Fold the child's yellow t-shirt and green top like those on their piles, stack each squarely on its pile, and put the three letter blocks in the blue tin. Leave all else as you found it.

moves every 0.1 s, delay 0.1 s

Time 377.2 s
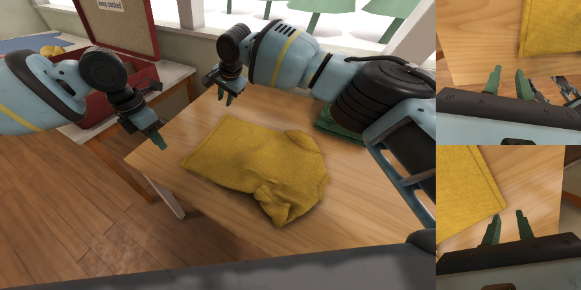C549 R506579373493595530425475562030e568532305 L458581321519598496570484430030e386539276 E495550

R511486486498506501503 L494487495502508503500
R514486484498507501500 L494488494502508503500
R516486482497508500500e520488496 L493488494502508503500
R517487479497509500500 L492488494502508503500
R519488477496509500500 L491488493502508502500
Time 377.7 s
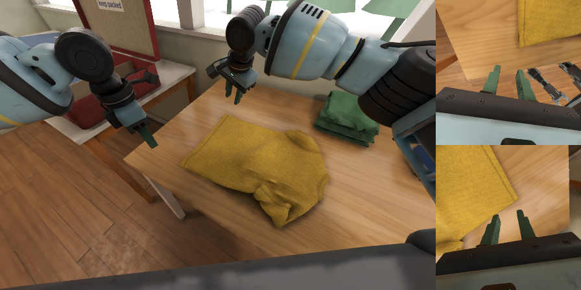C549 R514571364496596527435477573033e579526303 L454574318513599498559491420031e384535275 E495550

R521488475496509501500 L491489493502509503503
R522488474496510501500 L491489493502510503500
R524488472495511500500 L491489491501510503500
R525488470495511500503e527491489 L491490490501510503500
R526489467494512501500 L490490490501510503500
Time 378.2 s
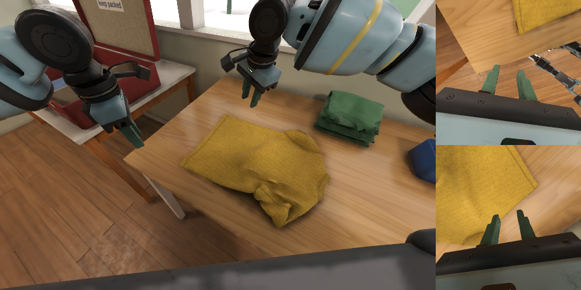C549 R527564349500598520451482585035e593523299 L449568313508600500543496410034e381532272 E495550

R528489466494513501500 L490490490501511503500
R530490465494513501500 L490491490501511503500
R531490463493513501500 L490492489501511502503e493493492
R532491461493513502500 L489492488500512502500
R532491460493514502500 L489492488500512503500
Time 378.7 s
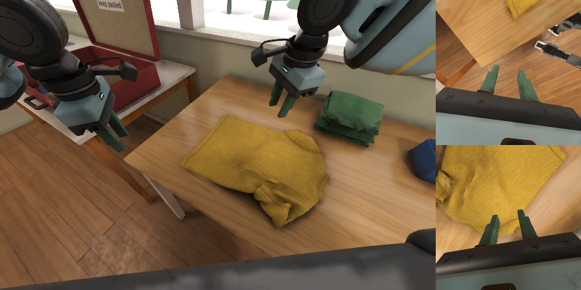C549 R543559329501600509474491596036e610522289 L443563307503600500523499403037e378529268 E495550

R534492459492515501500 L489493488500512503500e493492490
R532493461493514501500e530499473 L489493488500512503500e492488489
R519496475495509501500 L493495492499507502500e496491493
R506498491
hold
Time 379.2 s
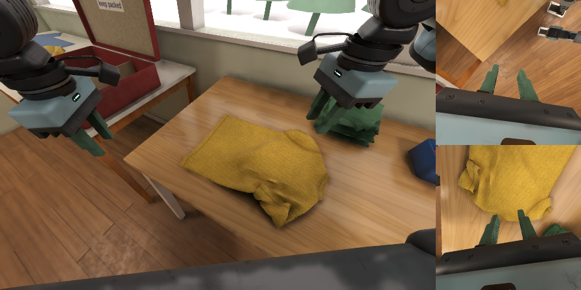C549 R556555314500600500494500600036e622522279 L438560303499600500508500400037e375525264 E495550

L500501501
hold
hold
B500501497
B500505490
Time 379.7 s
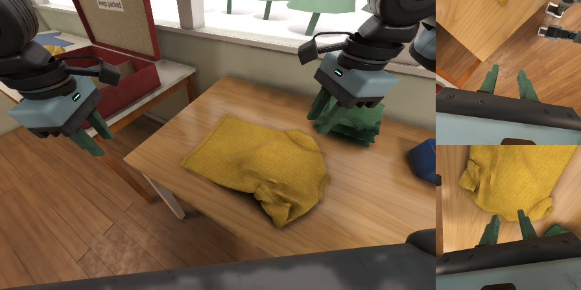C549 R556555314500600500494500600036e622522279 L439560303499600499508499400037e375525264 E495550

B500511478
B500517467
B500523457
B500527448
B500530440
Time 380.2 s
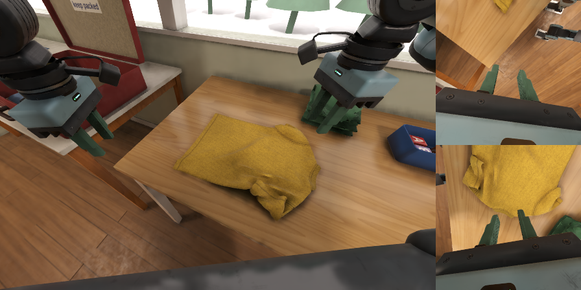C549 R556555314500600500494500600036e622522279 L439560303499600499508499400037e375525264 E495550

B501533435
B501535432
B501535431
B501535431
B501534434
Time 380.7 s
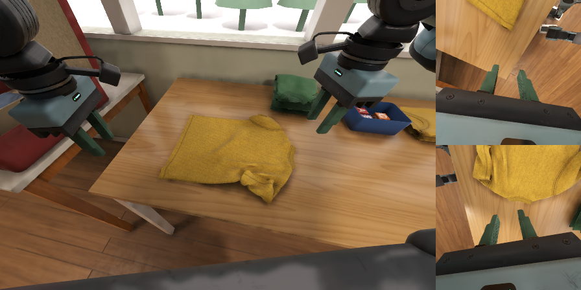C549 R556555314500600500493500600036e622522279 L439560303499600499508499400037e375525264 E495550

B500531438
B500528445
B500524453
B500519462
B500514472
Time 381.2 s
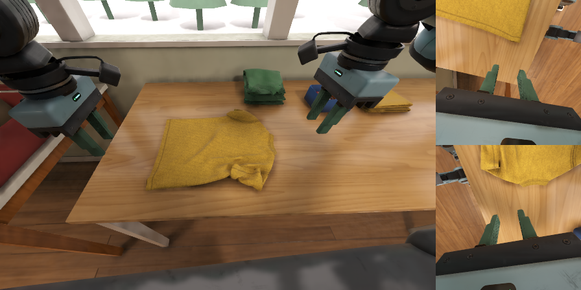C549 R556555314500600500493500600036e623522279 L439560303499600499508499400037e375525264 E495550

B500508484
hold
hold
R492506505495500500500 L502504499 B500500500
R483512509490501500500 L503509498
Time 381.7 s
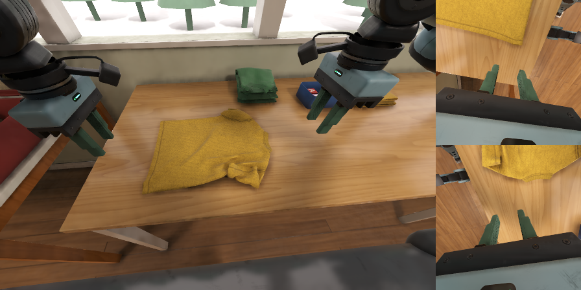C549 R554556315500600497493503600036e620522281 L439561302499600500508500400037e375525264 E495550

R479514511488501500500 L503512498
R480514511488501500500 L504512498
R481514510488501500500 L505512497
R481514508489501501497 L505514497
R481514507489502501500e479501513 L505515497
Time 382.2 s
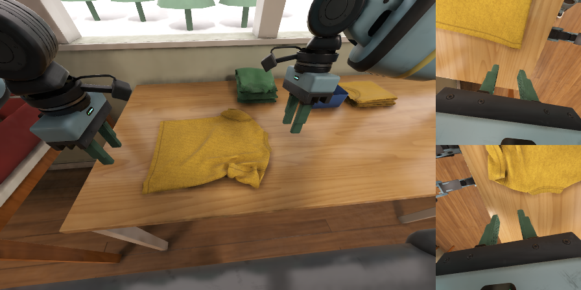C549 R543564320499597474495526596033e608525292 L441567301499600499508499400037e375528265 E495550

R483513506489502500500e478497512 L505515497
R484512505490501500500e478501512 L505516496
R483513503490501500500e479505511 L506516496
R484514501490501500500 L506516497500499499500
R485514501491501500497 L506516497
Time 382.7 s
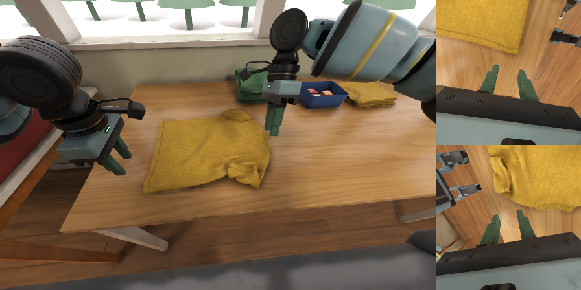C549 R534571322498589455498545589033e596527298 L444576299500600499508499400037e375532266 E495550

R485513501491501500500 L506516496
R485513500491501500500 L506515496
R485513500491501499500 L505515497
R485513500491501499500 L505515497
R486513500491501500500 L504513497501500500500
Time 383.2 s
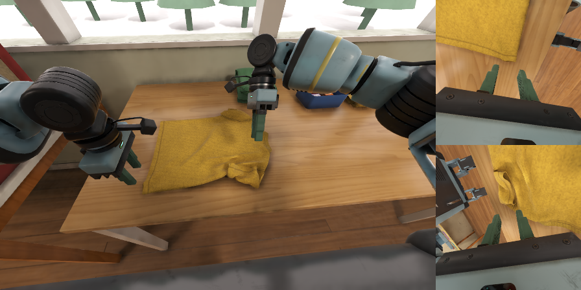C549 R526578322498580440500560580030e584534303 L447585297500600499509499400037e376536267 E495550

R487513499491502500497 L504512497
R488514499492502499500 L504511498e502502502
R489513500493501499500 L504509498
R493507500495500500500 L502505499
hold
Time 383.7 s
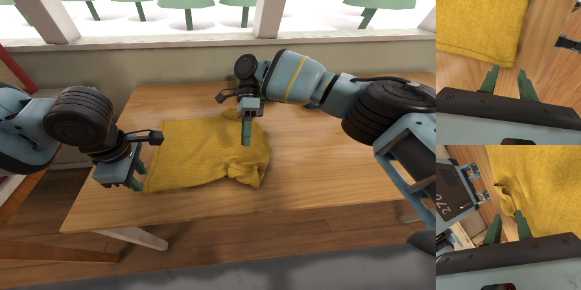C549 R520584322497571430502571571027e576540305 L449590296500600500509500400037e377537268 E495550

hold
R500500500
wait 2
R502501497503506495500 L500501500
R505501494506512490500e519489497 L500502500500500500497
R506501493506514489500e522488495 L500502499
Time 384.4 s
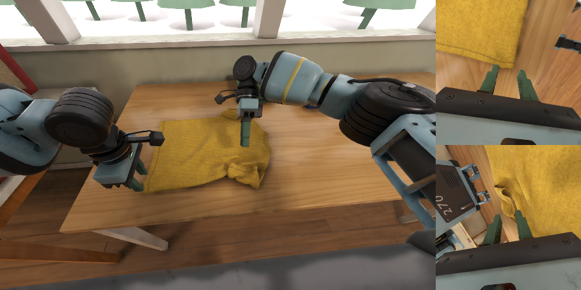C549 R520585321497573432510568572027e579538304 L449590296500600500509500400036e377538268 E495550

R505501494506515490500e518490497
R505502494505514490500 L500502500
R505501495505514490500 L500502500
R505502495505514491500 L500503499
R505501495505513491500 L500503499
